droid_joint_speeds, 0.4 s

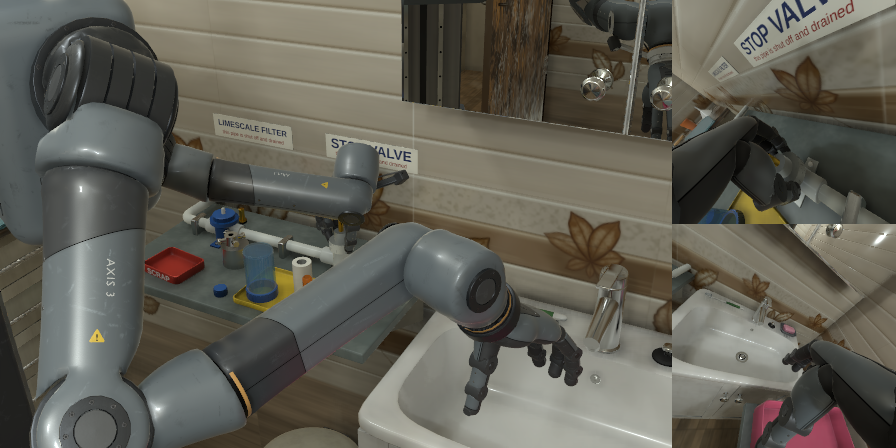R joints -32 35 15 131 38 -63 4, 389 -424 216, 1 1 -100, 100 0 1, 96, tips 17 -13 122, 29 106 123, 6 107 125, -18 107 121. L joints 27 6 -37 60 -11 -97 120, 568 183 69, 1 1 -100, -12 -99 -1, 38, tips 17 -20 123, 26 -75 125, 6 -74 124, -14 -42 56. Torso joints 910. Base. Camera -157 -917 819, 48 74 -48, 82 -56 -5

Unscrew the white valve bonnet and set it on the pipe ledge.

[-0.01, 0.00, 0.00, 0.01, 0.00, 0.00, 0.00, 0.00, 0.000, 0.000, 0.000, 0.000, 0.000, 0.000, 0.000, 0.000, 0.000, 0.000, 0.000, 0.000, -0.14, 0.19, -0.15, 0.31, -0.01, 0.17, -0.34, 0.56, -0.009, 0.056, 0.013, 0.003, -0.030, 0.005, 0.000, -0.028, 0.007, 0.000, 0.000, 0.000, -0.001, 0.000, 0.000, 0.000]
